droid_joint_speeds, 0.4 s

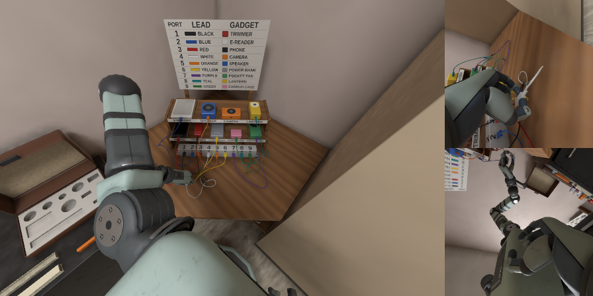R joints -15 49 120 112 18 -69 31, 151 -52 982, 33 26 91, -35 93 -14, 14, tips 15 21 91, 14 58 92, 6 36 62, -9 34 55. L joints 124 52 -53 134 -64 9 -133, 245 366 865, 16 16 -97, -74 68 -1, 3, tips 14 -28 90, 16 -49 92, 6 -38 53, -8 -36 47. Torso joints 783. Base. Head 39 52. Camera 110 49 1510, 48 39 -78, 64 -77 0

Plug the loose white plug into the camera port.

[0.00, 0.00, 0.00, 0.00, 0.00, 0.00, 0.00, 0.83, 0.000, 0.000, 0.000, 0.000, 0.000, 0.000, 0.000, 0.000, 0.000, 0.000, 0.000, 0.000, 0.29, -0.81, 0.31, 0.08, 0.26, 0.02, 0.72, 1.00, 0.000, 0.000, 0.000, 0.000, 0.000, 0.000, 0.000, 0.000, 0.000, 0.000, 0.000, 0.000, 0.000, 0.000, 0.000, 0.000, 0.00, 0.00]
